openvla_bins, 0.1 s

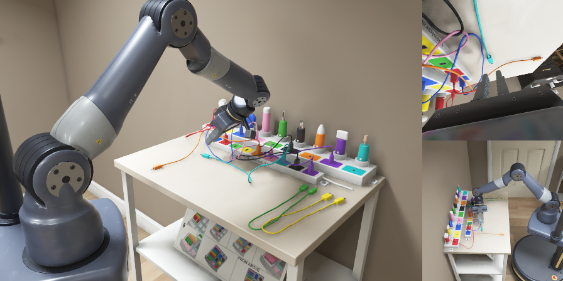R 2 -4 1119, -53 58 62, -57 30 -76, 18. Base. Camera 481, 0 -93 -37

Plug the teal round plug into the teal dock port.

124 133 133 128 128 128 41 128 128 128
